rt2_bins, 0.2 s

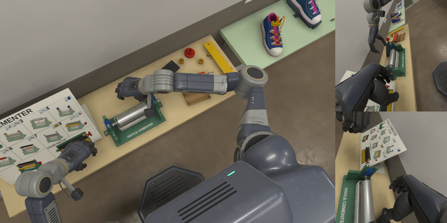R 507 -21 1016, 10 0 -99, 62 78 7, 56, tips 15 11 124, 21 82 125, 4 82 125, -13 83 122, -27 84 109. L 362 221 1040, 0 0 -100, -51 86 0, 34, tips 15 -22 125, 21 -71 126, 4 -71 126, -12 -72 122, -27 -74 109. Base. Camera 140 46 1908, 26 -18 -95, -49 -87 2

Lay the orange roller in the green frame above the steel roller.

0 129 95 123 130 131 98 108 128 128 128 128 128 128 128 128 128 128 128 128 128 128 128 128 128 128 128 128 128 165 128 128 128 128 128 128 128 128 128 128 128 128 128 128 128 128 128 128
